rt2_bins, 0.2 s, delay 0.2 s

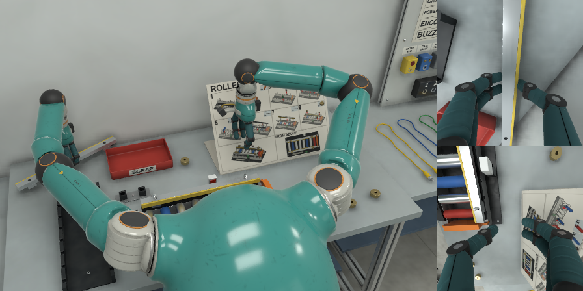R 439 -155 172, 1 0 -100, 100 0 1, 39, tips 0 -29 145, 12 28 146, -12 27 146. L 667 376 41, 0 1 -100, 90 43 1, 19, tips 0 18 144, 12 -18 146, -12 -18 146. Base. Camera -565 254 1003, 75 -24 -62, -31 -95 0

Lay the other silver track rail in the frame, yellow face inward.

0 128 128 128 128 128 128 175 128 128 128 128 128 128 128 128 128 109 110 148 128 128 114 247 128 128 128 128 128 128 128 128 128 128 128 128
